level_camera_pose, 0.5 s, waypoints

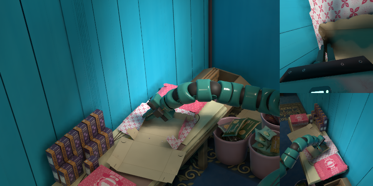R -85 1265 1528, -68 68 26, 64 73 -25, 8. Camera 1296, -5 60 80, 100 9 0
R479816632432568526564573475008

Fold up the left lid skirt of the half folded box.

R479816632432568526564573476022
